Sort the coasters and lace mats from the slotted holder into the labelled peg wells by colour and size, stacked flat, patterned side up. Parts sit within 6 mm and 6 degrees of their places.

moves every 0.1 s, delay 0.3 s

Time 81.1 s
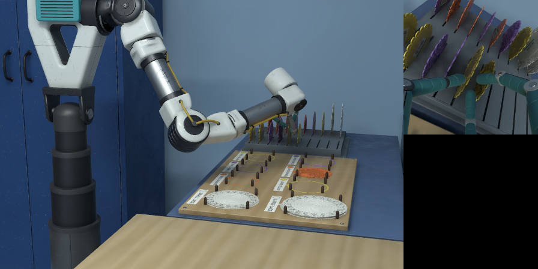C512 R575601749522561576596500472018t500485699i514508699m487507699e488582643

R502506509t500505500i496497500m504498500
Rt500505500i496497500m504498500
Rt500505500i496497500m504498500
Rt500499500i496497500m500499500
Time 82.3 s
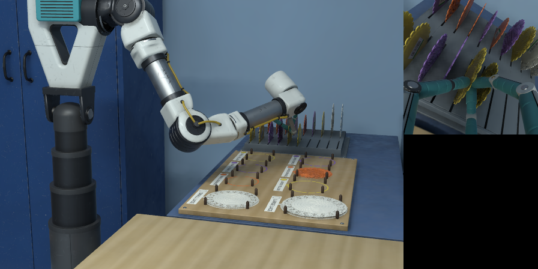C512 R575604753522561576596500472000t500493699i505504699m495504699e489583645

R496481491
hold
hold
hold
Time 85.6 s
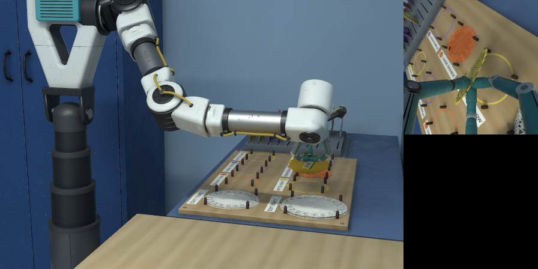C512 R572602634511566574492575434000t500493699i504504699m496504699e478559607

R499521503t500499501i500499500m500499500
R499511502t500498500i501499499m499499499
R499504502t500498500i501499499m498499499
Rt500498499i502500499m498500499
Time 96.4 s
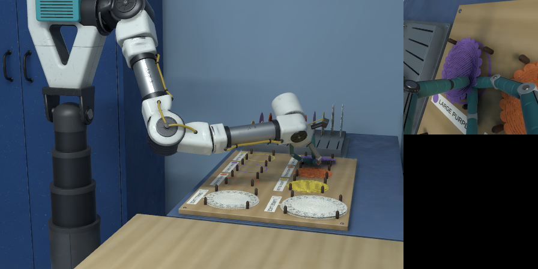C512 R587619702539567564465575443005t500491699i506506699m494506700e474581630

Rt500498500i503501500m497500500
Rt500501500
Ri499499500
R499498502
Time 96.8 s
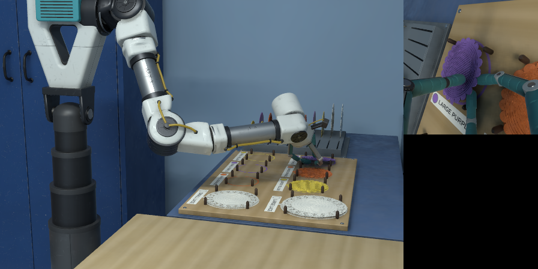C512 R587619703539567564465574443018t500483699i513508699m488508699e474581630

hold
hold
hold
R495498494m497498500
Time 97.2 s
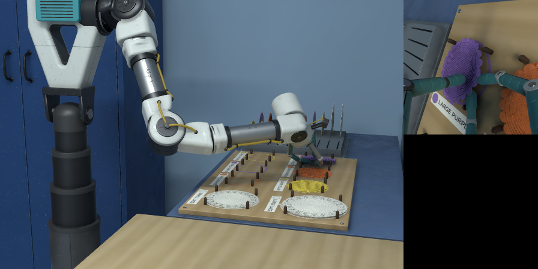C512 R587619703539567564465574443018t500484699i513508699m487508699e474581630

R491497488e493500497
R487495482m497498501e490499494
R488491484500499499500m501500500e491498493
R493486494499497497500e499496494
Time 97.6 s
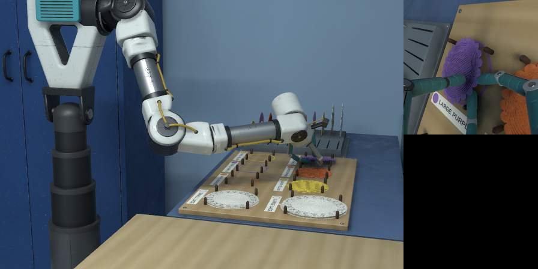C512 R587619702539567564465574443018t500484699i513508699m487508699e474581629

R498481505497493494500m502501500e507496496
R501479514496489490500
R502480517495486487500
R502481518494484485500
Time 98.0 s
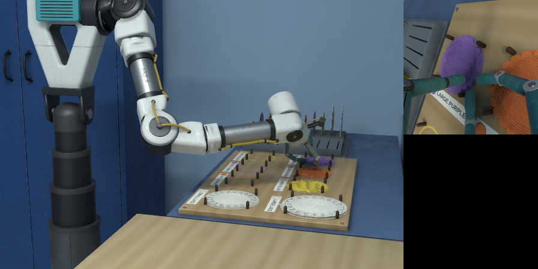C512 R584617697539567564466575443018t500484699i513507699m486507700e470581627

R501482518494483484500
R501484519494483484500
R500486520494483484500
R500487521494483484500
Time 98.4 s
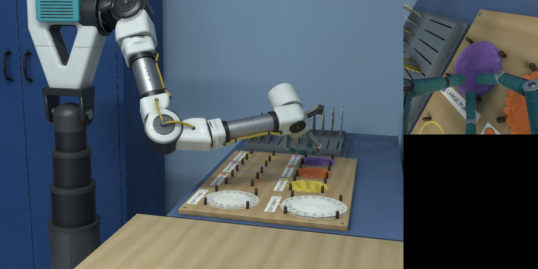C512 R584610702538565566485575435018t500484699i513507699m487508700e473579626

R499488521494483484500
R499489522494483484500
R499490523494483484500
R499491523494484484500e513500508
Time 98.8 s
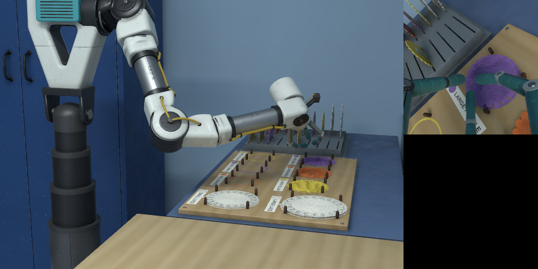C512 R585605709537563569513570429018t500484699i513507699m487508700e477578626

R498492523494484484500
R498493524494483484500
R498494524494483485500
R498496524494483485500
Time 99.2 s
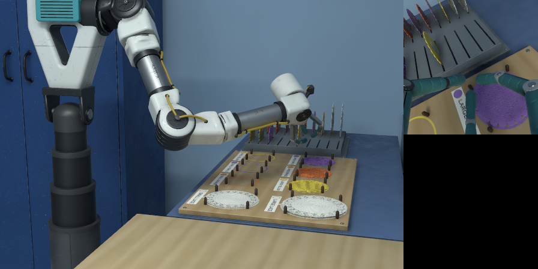C512 R585602716534561571539560430018t500484699i513507699m487508700e480576626

R498496524494483484500
R497498524494483484500
R497498524494483484500
R497499524494483484500
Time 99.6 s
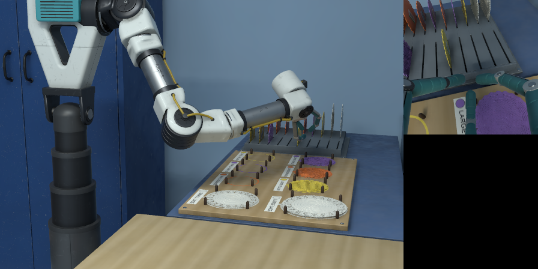C512 R584600725531560573562546436018t500484699i513507699m487508700e485576628

R498500524494483484500
R498501524494483484500e514499513
R498502524495484485500
R498504526495485485500
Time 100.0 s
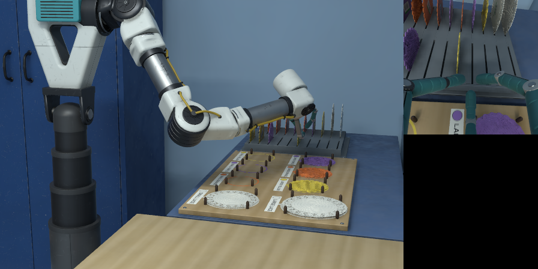C512 R583600733528560575581528448018t500484699i513507699m487508700e489575630

R499506527495486487500
R499508524496490491500
R501508519
hold
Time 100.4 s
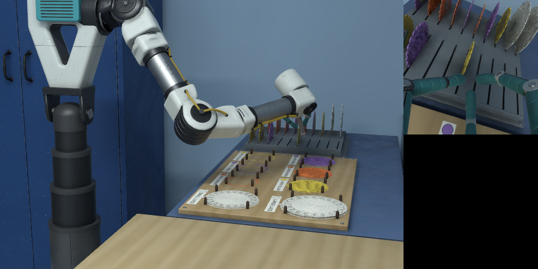C512 R583601741524560576593509464018t500484699i513507699m487508700e494574634

R500502505500500499500
hold
hold
hold
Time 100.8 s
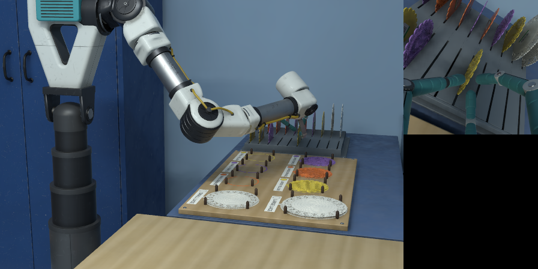C512 R583604748522561576596501472018t500484699i513507699m487508700e497574638

R500502505t500502500i498499500m503498500
R501506509t500505500i496498500m505497500
R502508511m505497500
R501506508t500505500i496498500m505497500
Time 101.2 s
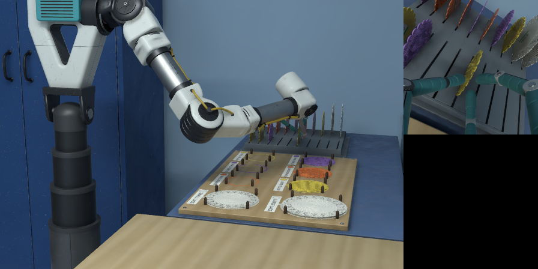C512 R583605749522561576596500472017t500485699i513507699m487508700e497574638

R500502505t500505500i496498500m505497500
Rt500505500i496498500m505497500
Rt500499500i496497500m500499499
Ri496497500
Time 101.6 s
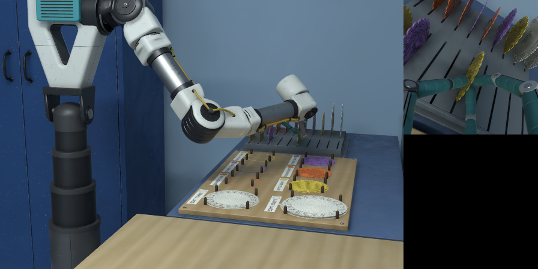C512 R584607752522561576596500472005t500490699i508505699m493504700e498575640

Rt500503499i499499499m503497499
R499498499t500509498i494496497m509495497
R498494497t500512496i489493495m514492495
R498487494t500512496i487492494m514491494
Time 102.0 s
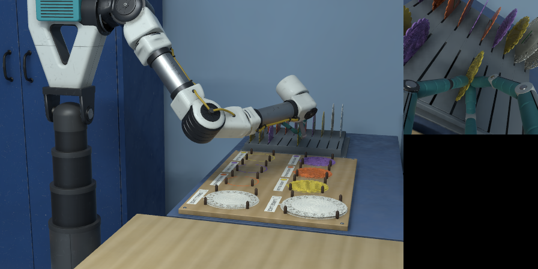C512 R584607752522561576596500472003t500490700i505503700m494504699e498575641

R496473488m514490493
R494462483t500511496m514491494e503491487
R494467486
R496480492
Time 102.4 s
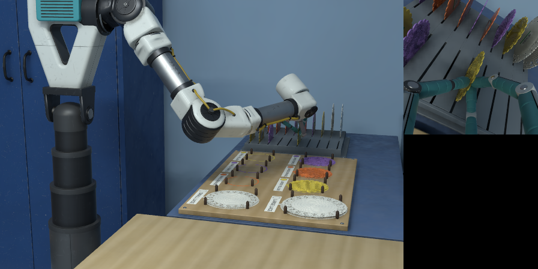C512 R584606751522561576596500472000t500493700i505504699m496503700e498574640

hold
hold
hold
R493494494501502503500t500513495i486491493m516490492
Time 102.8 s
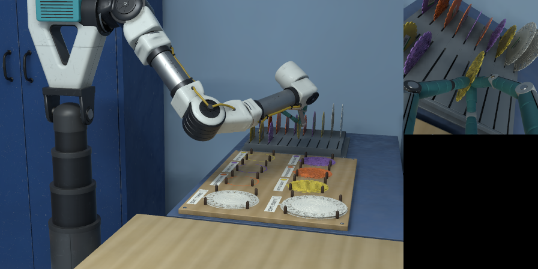C512 R583596747523561576596500472000t500493699i505503699m496503700e499572636

R487490488502504506500t500515494i483489492m519488491
R481488483503509511500t500516494i482489491m519488490
R479488481504512514500
R478491482504515517500
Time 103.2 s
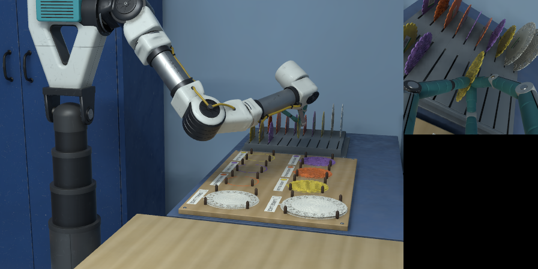C512 R582595746522561576596502471000t500493699i505503699m496503699e499572635

R478493482504515518500
R478494482504515518500
R477495482504515518500
R477496483504515519500
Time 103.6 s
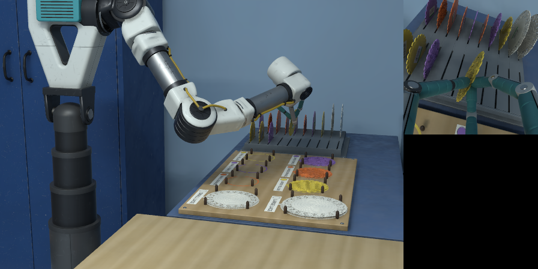C512 R575592740523562575589518458000t500493699i505503699m497503699e493572630

R477497483505515519500e479506494
R478498483505516519500e478507495
R477499483504516518500e476507495
R477499483504515518500
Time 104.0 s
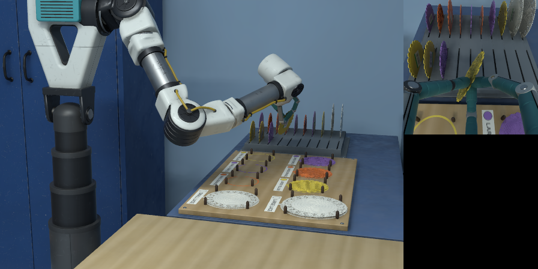C512 R568591734523563574574539445000t500493699i505503699m497503699e486573626

R477501483504515518500
R477503483504515518500
R477504483504515519500
R477506484504515519500
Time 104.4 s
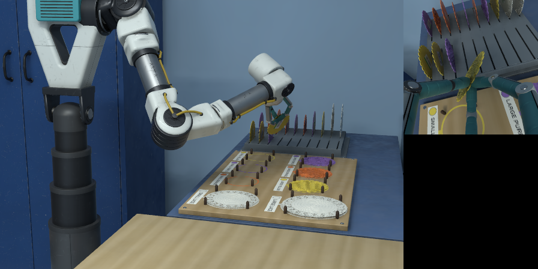C512 R560591728523564573552555435000t500493699i505503699m497503699e478575623

R478508485505515519500
R479511486504515518500
R481514487504516518500
R483517489504516518500
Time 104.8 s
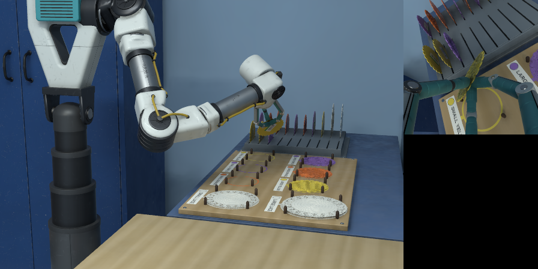C512 R553593722522565572526568431000t500493699i505503699m497503699e469576621

R486522491504515518500
R489531495503512515500e479511511
R493540498502509511500e480513514
R496543501501506507500
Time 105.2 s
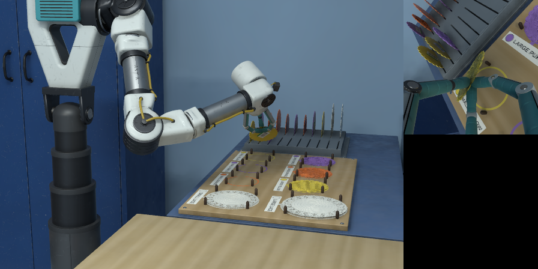C512 R547598717521566572498574432000t500493699i505503699m497503699e460578620

R499541502501503503500t500512495i486492493m514491493
R500531503t500504499i495497498m505497498
R500522503t500499500i501500500m499500500
R499512502t500498501i501500500
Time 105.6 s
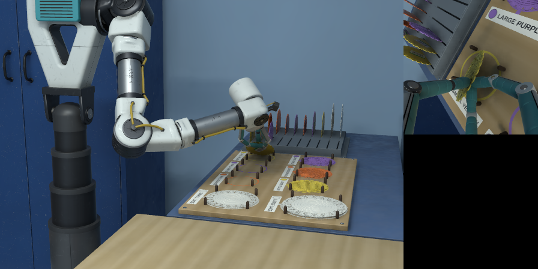C512 R544611716520567571482574436000t500493699i505503699m497504699e452582624

Rt500498500i502500499m499500499
Rt500498499m498500499
Rt500495500i505501500m493502500
Rt500493500i507502500m491503500
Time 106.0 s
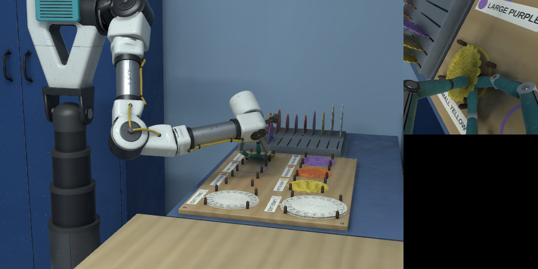C512 R545619717520566572481575436004t500491700i507506700m495506700e449584627

Rm493502500
Rt500499500i502501500m498500500
hold
hold
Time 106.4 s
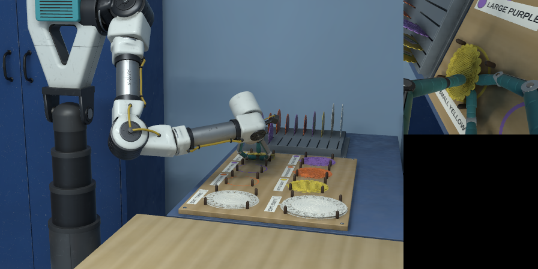C512 R545619717520567572481575436017t500484699i512507699m488508699e449584627

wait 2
R499499500
R497498493
R495497486
R493494481
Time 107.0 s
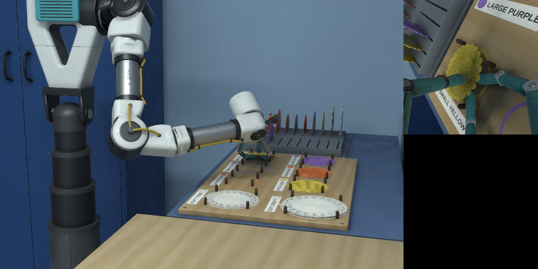C512 R545619717520567572481575436018t500484699i513508699m487508700e449584627

R494491482
R497486492501503503500
R501481504502506506500e509501501
R503479513503510511500e515504506
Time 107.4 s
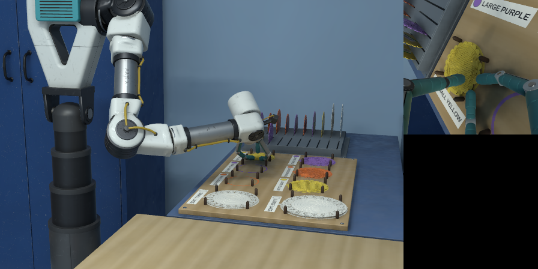C512 R543618712521567572481575436018t500484699i513508699m487508700e447582625

R504479517505512514500
R504481517506514516500
R505482518506514517500
R505484519506515517500
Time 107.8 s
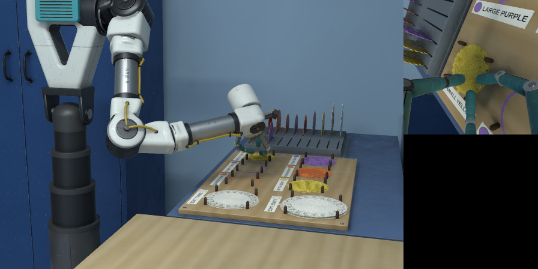C512 R544612713521567572471574440018t500484699i513508699m487508700e448582624

R506485520506515517500
R505486521506515517500
R505487521506515517500
R506489522505515517500e517510520
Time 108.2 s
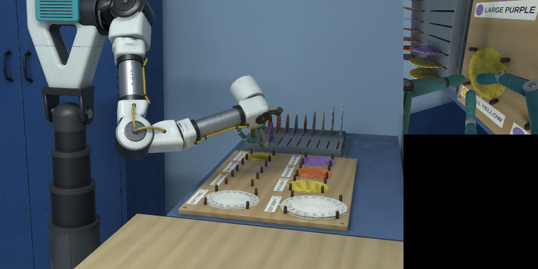C512 R546607719520565573447570452018t500484699i513508699m487508700e453584627

R506490522506515517500
R506491523506515517500
R506492523506515517500
R506494524506514517500
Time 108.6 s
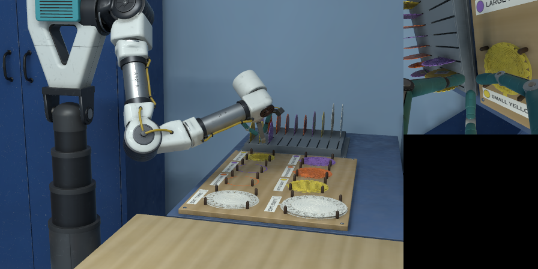C512 R548603726520564574426560468018t500484699i513508699m487508700e458586632

R506495524506514517500
R507497524506515517500
R507497523505515517500
R506499523505515517500
